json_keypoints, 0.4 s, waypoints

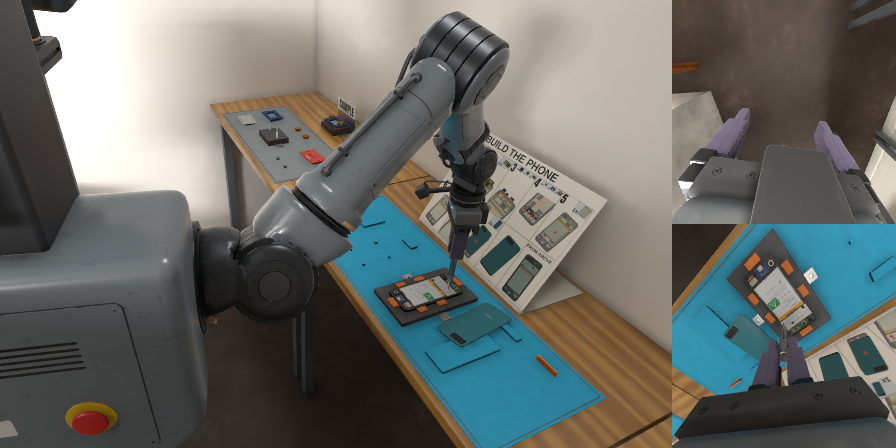R 347 -651 961, 0 0 -100, 97 -23 0, 14. L 463 -22 772, 0 0 -100, 0 -100 0, 94. Base. Camera -428 -226 1572, 82 -17 -55, -19 -98 3
{"right": {"points": [347.1, -650.6, 1081.4, 330.0, -646.7, 961.5, 363.2, -654.6, 961.4]}, "left": {"points": [462.9, -22.2, 892.2, 462.9, -79.2, 772.2, 462.9, 34.8, 772.2]}, "base": [0.0, 0.0, 0.000]}

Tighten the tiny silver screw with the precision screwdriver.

{"right": {"points": [346.4, -649.5, 1077.5, 335.4, -643.0, 957.5, 356.7, -656.1, 957.5]}, "left": {"points": [462.9, -22.3, 892.2, 462.9, -79.3, 772.2, 462.9, 34.7, 772.2]}, "base": [0.2, 0.0, 0.000]}
